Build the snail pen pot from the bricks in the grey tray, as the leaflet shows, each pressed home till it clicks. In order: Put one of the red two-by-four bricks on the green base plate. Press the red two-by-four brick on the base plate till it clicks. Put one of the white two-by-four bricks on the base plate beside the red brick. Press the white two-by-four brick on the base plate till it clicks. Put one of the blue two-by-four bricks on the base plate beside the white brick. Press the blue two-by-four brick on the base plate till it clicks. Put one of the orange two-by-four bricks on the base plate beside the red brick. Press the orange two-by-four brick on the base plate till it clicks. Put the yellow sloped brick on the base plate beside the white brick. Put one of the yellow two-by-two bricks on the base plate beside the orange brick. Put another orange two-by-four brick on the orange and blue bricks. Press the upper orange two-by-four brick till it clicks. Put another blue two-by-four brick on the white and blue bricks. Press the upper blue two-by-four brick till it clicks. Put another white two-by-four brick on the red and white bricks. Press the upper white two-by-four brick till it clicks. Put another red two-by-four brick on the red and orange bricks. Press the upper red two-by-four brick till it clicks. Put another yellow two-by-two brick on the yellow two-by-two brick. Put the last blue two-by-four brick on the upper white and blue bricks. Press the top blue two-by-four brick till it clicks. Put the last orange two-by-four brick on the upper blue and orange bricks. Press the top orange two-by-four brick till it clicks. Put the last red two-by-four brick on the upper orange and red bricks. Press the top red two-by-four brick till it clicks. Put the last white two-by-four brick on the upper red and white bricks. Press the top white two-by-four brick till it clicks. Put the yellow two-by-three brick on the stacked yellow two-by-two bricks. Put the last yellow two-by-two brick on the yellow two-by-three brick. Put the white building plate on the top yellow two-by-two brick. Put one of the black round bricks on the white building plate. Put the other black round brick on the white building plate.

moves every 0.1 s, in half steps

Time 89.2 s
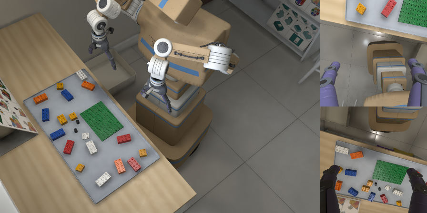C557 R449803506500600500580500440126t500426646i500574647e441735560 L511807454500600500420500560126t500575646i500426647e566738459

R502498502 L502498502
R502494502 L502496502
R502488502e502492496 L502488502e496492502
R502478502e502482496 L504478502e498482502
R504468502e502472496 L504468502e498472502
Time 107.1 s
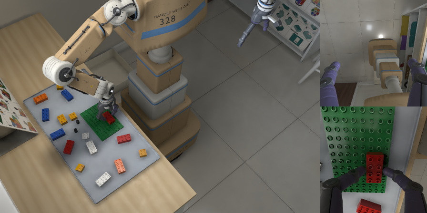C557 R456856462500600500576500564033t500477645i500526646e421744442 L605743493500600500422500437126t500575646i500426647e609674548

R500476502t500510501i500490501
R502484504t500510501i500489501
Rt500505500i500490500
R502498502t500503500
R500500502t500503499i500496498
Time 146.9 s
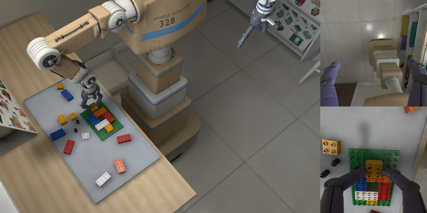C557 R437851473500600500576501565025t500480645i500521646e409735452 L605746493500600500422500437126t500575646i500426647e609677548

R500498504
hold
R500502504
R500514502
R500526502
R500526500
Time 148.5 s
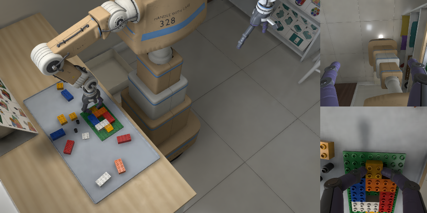C557 R437859473500600500576500565025t500480645i500521645e410741452 L605746493500600500422500437126t500575646i500426647e609677548

hold
hold
R502500502t500523490i500466484
R500498502t500508497i500487496
Rt500499500i500501500
Rt500497500i500503500
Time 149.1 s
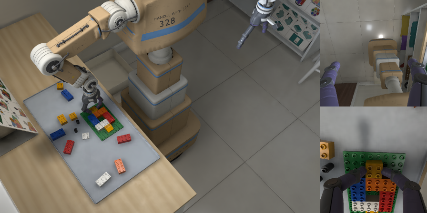C557 R437859473500600500576500565027t500479645i500522646e410741452 L605746493500600500422500437126t500575646i500426647e609677548

R502498502t500496500i500504500
R502492502
R500474502
R497456510500498500500t500498500i500502500
R490458540500490500500t500498501
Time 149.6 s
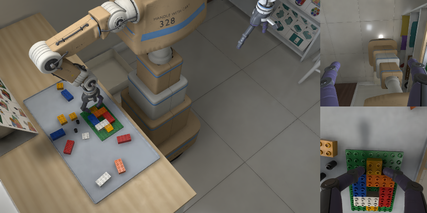C557 R437854473500600500576500565035t500475645i500526646e409738452 L605746493500600500422500437126t500575646i500426647e609677548

R480470577500478498500t500497501i500502501
R471482607500466498500
R466490620498456500500
R462502620498454500500
R462510614498456500500
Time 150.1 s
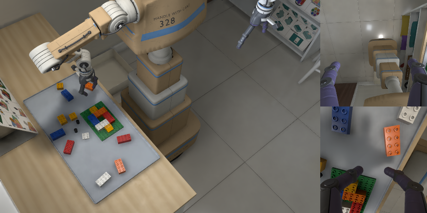C557 R429851498500600501553499585040t500472646i500528647e407748458 L605746494500600500422500437126t500575646i500426647e609677548

R473518589498470500500e499580554
R485518559498482502500e504558540
R494512530
hold
hold
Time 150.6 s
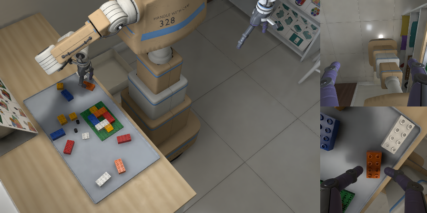C557 R425854511500600500539500592040t500472646i500528647e407760467 L605746493500600500422500437126t500575646i500426647e609677548

hold
R502516502
R502532502
R502530500
R500516502t500505500i500494500
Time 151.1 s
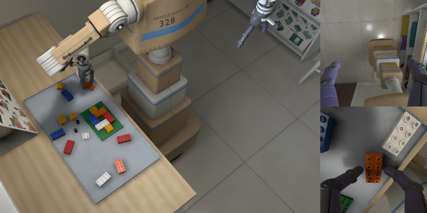C557 R425859511500600500539500592040t500472646i500528647e408762467 L605746493500600500422500437126t500575646i500426647e609677548

hold
hold
R502496502t500505500i500494500
R502492502i500494500
R500476502t500505498i500491497
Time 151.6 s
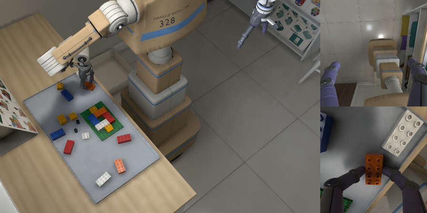C557 R425860511500600500539500592029t500477646i500523647e408763467 L605746493500600500422500437126t500575646i500426647e609677548

R500458498500498500500t500516493i500474488
R507448476500488500500t500527487i500460477
R515450449498472500500t500531484i500458474
R524462417498448498500i500458475
R531476395500426498500
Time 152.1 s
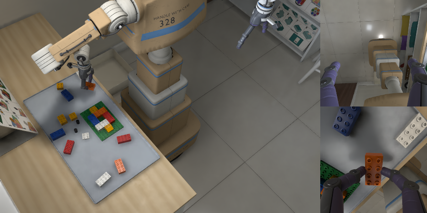C557 R428849500500600500519500598025t500479645i500520646e407750459 L605746494500600500422500437126t500575646i500426647e609677548

R534486390500412498500
R532490389500408500500
R530492391500412500500
R525492397500424500500
R520492417500448502500
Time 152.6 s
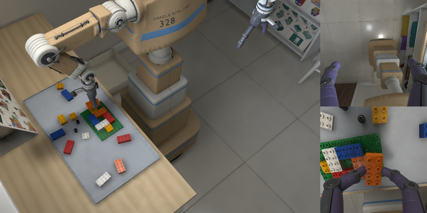C557 R437847472501600499446501584025t500479645i500520646e408730452 L605746493500600500422500437126t500575646i500426647e609677548

R513494443500470502500
R507496474
R502498494500496500500
R500498502
hold
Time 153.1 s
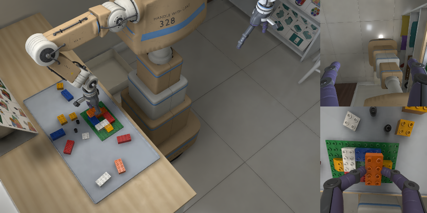C557 R439847464500600500435500576025t500479645i500520646e409729452 L605746493500600500422500437126t500575646i500426647e609677548

hold
hold
R500512504
R500528504
R500528504
R500520502500502500500
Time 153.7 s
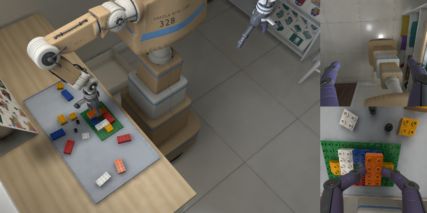C557 R439851464500600500435500576025t500479645i500520646e409733451 L605746493500600500422500437126t500575646i500426647e609677548

R500516502
R500514504500500500500
R500512504
R500512502t500523490i500466483
R500510502t500508498i500487496
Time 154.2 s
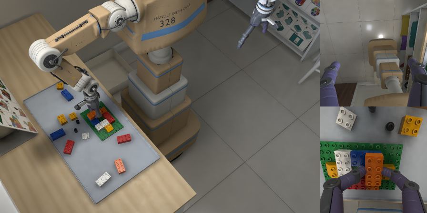C557 R439854464500600500436500577025t500480644i500521646e410736451 L605746494500600500422500437126t500575646i500426647e609677548

R500504502t500499500i500501500
Rt500497500i500502500
R500500502t500497500i500502500
R500490502
R500480502
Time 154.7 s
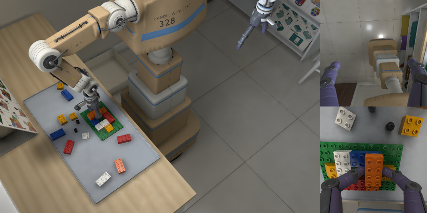C557 R439854464500600500436500577031t500476645i500523646e410736451 L604746493500600500422500437126t500575646i500426647e609677548

R502472504t500501500
R502470504t500503502i500496501
R500474502t500509502i500490501
R500482502t500510501i500489501
Rt500504499i500494498
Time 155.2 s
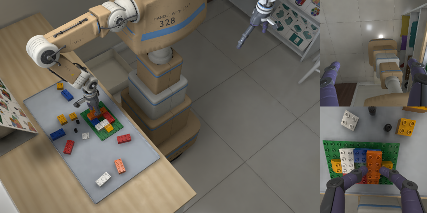C557 R439848464500600500436500577017t500483647i500517647e409731452 L605746493500600500422500437126t500575646i500426647e609677548

Rt500514494i500479491
R500500502500498500500t500506498i500491497
R500502502t500513495i500482493
R500506502t500510496i500486494
R500514502t500496503i500508504
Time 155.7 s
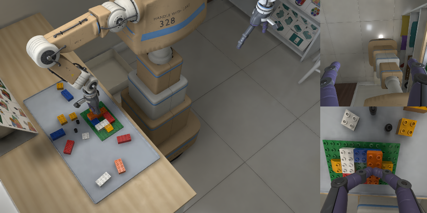C557 R439849464500600500435500576000t500492643i500504643e409731451 L605746493500600500422500437126t500575646i500426647e609677548

R500520504t500495503i500509504
R500524506t500494502i500509503
R500524508t500493503
R498520508t500488505i500511503
R498506508t500486506i500513504
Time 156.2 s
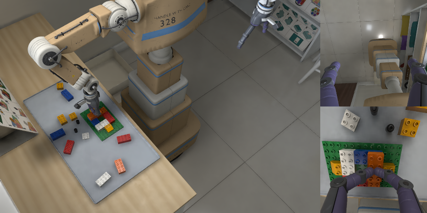C557 R439851463500600499435501576000t500493642i500507643e409733451 L605746494500600500422500437126t500575646i500426647e609677548

R498494508t500479506i500519504
R500486506t500469505i500530504
R500484504t500481501i500529502
R502486502t500496499i500510500
R502490502t500505499i500497499
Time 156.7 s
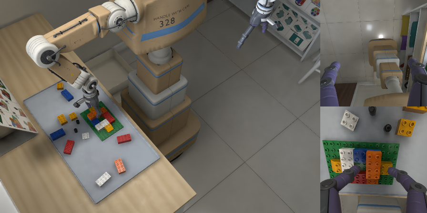C557 R439848464500600500435500576055t500465647i500537647e409731452 L604746493500600500422500437126t500575646i500426647e609677548

Rt500506499i500492499
hold
R498498502i500497500
R484494493
R465490480500502500500
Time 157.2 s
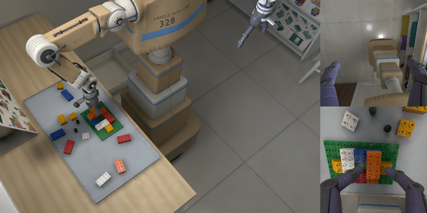C557 R438848463500600500435500576041t500471646i500529647e409729452 L605746493500600500422500437126t500575646i500426647e609677548

R434492461500504500500
R409498447500506500500
R391506436500510500500e493478512
R391514436500510500500
R393518435498508500500
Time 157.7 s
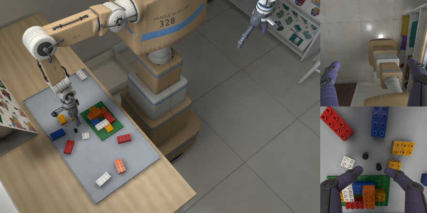C557 R415849449500600500440500580041t500471646i500528647e407723454 L604746493500600500422500437126t500575646i500426647e609677548

R401518441498508502500
R424520454
R453518474
R476510491
R494502500
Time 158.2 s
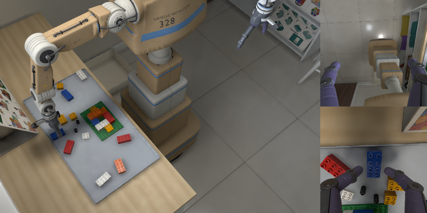C557 R398854438500600500443500582041t500471646i500528647e408729453 L605746493500600500422500437126t500575646i500426647e609677548

R500498502
R502498502500500500500
hold
hold
R502514502
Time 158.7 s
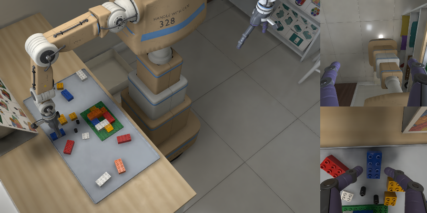C557 R398855438500600500443500582041t500471646i500528647e408730452 L605746493500600500422500437126t500575646i500426647e609677548

R502530504
R502528504
R500514504t500505500i500495500
hold
Rt500505500i500495500
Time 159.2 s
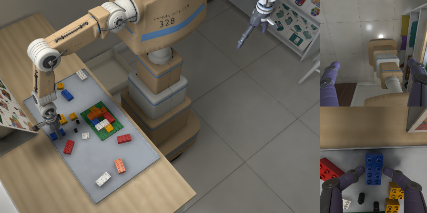C557 R398860438500600500443500582033t500475646i500525647e409735452 L605746493500600500422500437126t500575646i500426647e609677548

R502494502t500505500i500495500
R502492502t500505500i500495500
R500476502t500501500i500499500
R506456504500504500500t500511496i500482493
R533444512500524500500t500523490i500465483
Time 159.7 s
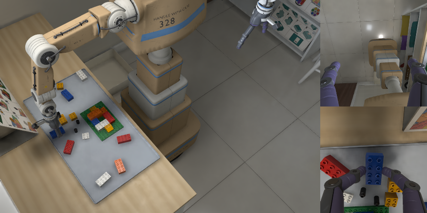C557 R399854439500600500445500584027t500479646i500522646e408731452 L604746493500600500422500437126t500575646i500426647e609677548

R567446521500546500500t500531484i500456474
R589460529500574500500
R599472529500596500500t500531484i500457475
R601480529500606498500
R597482529500608498500t500530485
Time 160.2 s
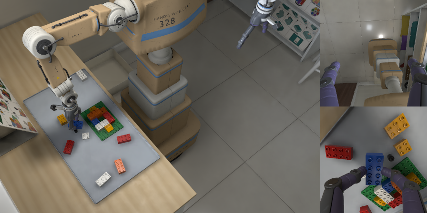C557 R422846445500600499517501598025t500480645i500521646e407722454 L605746493500600500422500437126t500575646i500426647e609677548

R601486531502608498500
R604492533502604500500
R585500526500574500500
R561506519500546500500
R533506512500522498500
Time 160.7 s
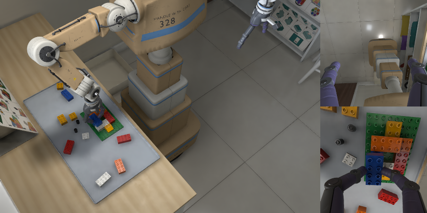C557 R443846452500600500575500566025t500480645i500521646e409730451 L605746493500600500422500437126t500575646i500426647e609677548

R512502507
R502498504500502500500
hold
hold
R500512502
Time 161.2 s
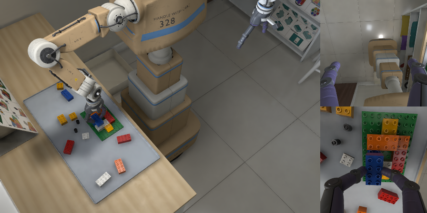C557 R444847452500600500576500565025t500480645i500521646e410731451 L605746493500600500422500437126t500575646i500426647e609677548

R498526504
R496528506
R496522506
R498516504
R500514504
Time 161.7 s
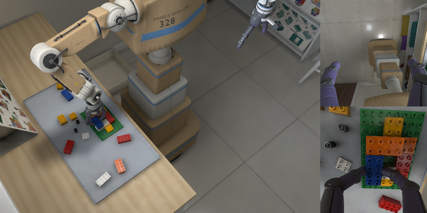C557 R443853452500600500576500565025t500480645i500521646e411736450 L605746493500600500422500437126t500575646i500426647e609677548

R500510504
R500512504t500523490i500465483
R500510504t500508497i500487496
R500506504t500499500i500501500
R500502504t500497500i500503500
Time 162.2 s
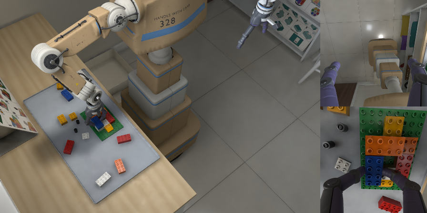C557 R444854452500600500576500565028t500478645i500523646e411737449 L605746493500600500422500437126t500575646i500426647e609677548

R500500504t500497500i500503500
R500488502
R500478502
R500472502
R500472504t500504501i500496501
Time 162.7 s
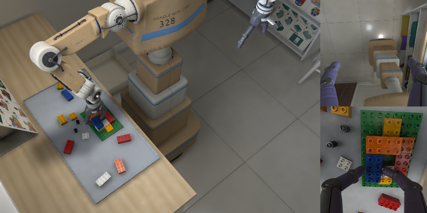C557 R443851452500600500576500565033t500476645i500525646e411735450 L605746493500600500422500437126t500575646i500426647e609677548

R500476502t500510501i500490501
R502482502t500510501i500489501
Rt500503499i500495498
R502498502t500513495i500480492
Rt500505498i500492497
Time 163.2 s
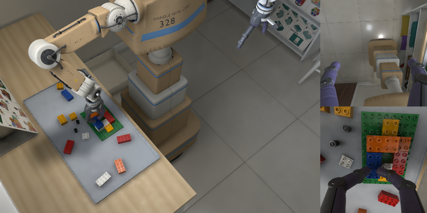C557 R444848452500600500576500565003t500489644i500509643e410733450 L605746493500600500422500437126t500575646i500426647e609677548

R500502502t500514495i500481492
R500506502t500495503i500507504
R500514504t500504499i500494498
R500520504t500495503i500507504
R502526506
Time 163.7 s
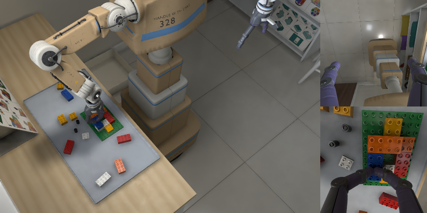C557 R443850452500600499576501565000t500492643i500507644e410734450 L605745494500600500422500437126t500575646i500426647e609677548

R504524506t500494504
R504520506t500488505i500510503
R504508506t500486505i500512503
R504496506t500481506i500517503
R502488504t500470505i500529503
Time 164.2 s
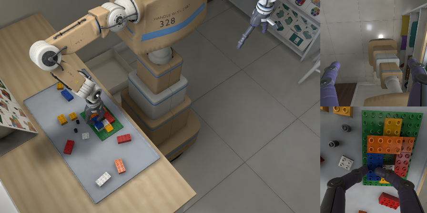C557 R444850452500600499576501565019t500478648i500513645e410734450 L604746493500600500422500437126t500575646i500426647e609677548

R502482504t500486500i500531502
R502484504t500497498i500517500
R502490504i500500499
Rt500504499i500493500
Ri500493500
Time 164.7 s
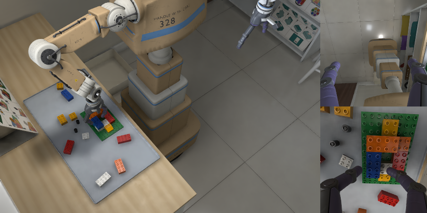C557 R444848452500600500576500565044t500471646i500531646e410732450 L605746493500600500422500437126t500575646i500426647e609677548

hold
Ri500498500
R502494494500496500500
R505488478500492500500
R509486448500476500500
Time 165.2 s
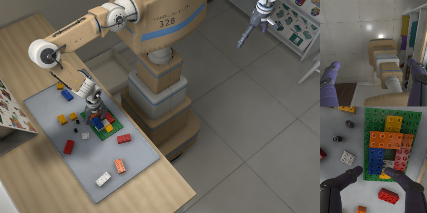C557 R444847449500600500573500568041t500471646i500529646e410732450 L605746493500600500422500437126t500575646i500426647e609677548

R514488417500452500500
R519490395500430500500
R522490385500414502500
R522490387500406502500
R522490391498402500500e542538466
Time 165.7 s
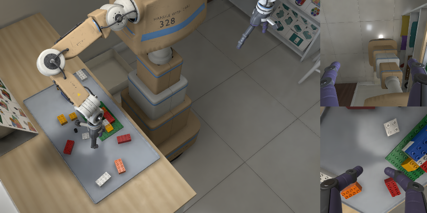C557 R450845421500600501513499599041t500471646i500528646e415739446 L605746493500600500422500437126t500575646i500426647e609677548

R521490393498404500500e550534462
R522490387498402502500
R520492391498408502500
R520492387498416500500
R517492405498436502500
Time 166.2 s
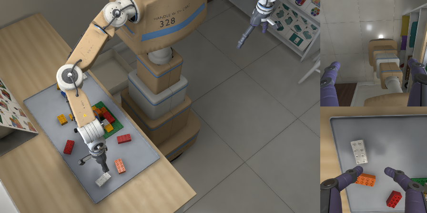C557 R455844392501600501438500578041t500471646i500528646e432747435 L605746493500600500422500437126t500575646i500426647e609677548

R514492429496456502500
R508494456496476502500
R503496482496490502500
hold
hold
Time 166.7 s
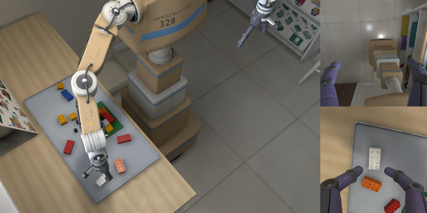C557 R457843383501600500426500567041t500471646i500528646e445749430 L605745493500600500422500437126t500575646i500426647e609677548

hold
hold
R500496506
hold
R498494508
R500494506
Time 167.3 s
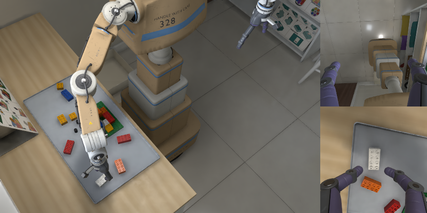C557 R457843384500600500426500567041t500471646i500528646e444749430 L605746493500600500422500437126t500575646i500426647e609677548

hold
hold
R502498504 L500500504
R500508504e510512497 L500510504e496512494
R500522506e508526496 L500526504e496528494
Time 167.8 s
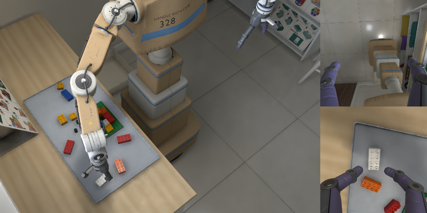C557 R457843384500600500426500567041t500471646i500528646e444749430 L605746493500600500422500437126t500575646i500426647e609677548

R500536506e508540496 L502540504e498542494
R500542504e510546497 L500544504e500546494
R502540504500500500500e508544496 L500540506e498544496
R502526504e502536498 L500528506e492536496
hold
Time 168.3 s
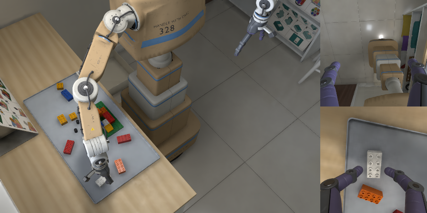C557 R457854384500600500426500567041t500471646i500528646e444759430 L605757493500600500422500437126t500575646i500426647e610687548

hold
hold
hold
hold
R502514506
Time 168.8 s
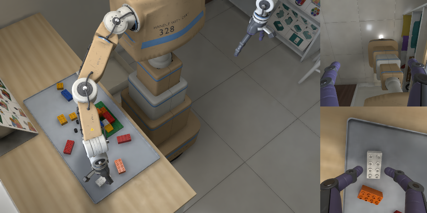C557 R457854384500600500426500567041t500471646i500528646e444760430 L605757493500600500422500437126t500575646i500426647e610688548

R502530508 L500498504
R502528508
R500514504t500505500i500495500
R500504504
Rt500505500
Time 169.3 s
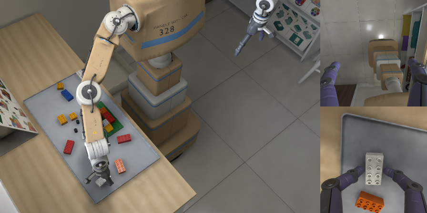C557 R457860384500600500426500567034t500475646i500525646e447763430 L605757493500600500422500437126t500575646i500426647e609688548

Rt500505500i500495500
R500490504t500505500i500496500
R500474504t500500501i500499500
R500458504t500511496i500483494
R502466506t500522490i500467484
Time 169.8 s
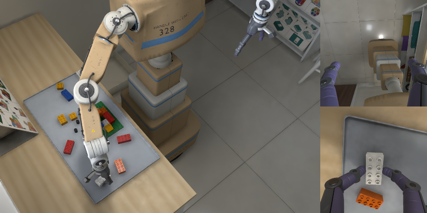C557 R457856384500600500426500567028t500478647i500523646e444761430 L605757493500600500422500437126t500575646i500426647e609688548

Rt500532483i500457474
Rt500530484i500458475
Rt500530484i500457475
R500496504 L500498504
R500486504t500529485e510494499 L500490504e496494494
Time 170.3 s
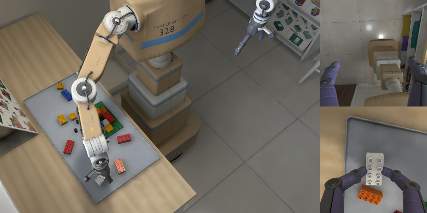C557 R457855384500600500426500567025t500481645i500522646e443760430 L605757493500600500422500437126t500575646i500426647e609688548

R500472504e510478499 L500474504e496478496
R500458504e510464499 L500460504e496462496
R502446504e506454498 L500448506e492454496
R502440506e504450498 L500442506e488452493
R500446506e504454498 L500448504e488456493
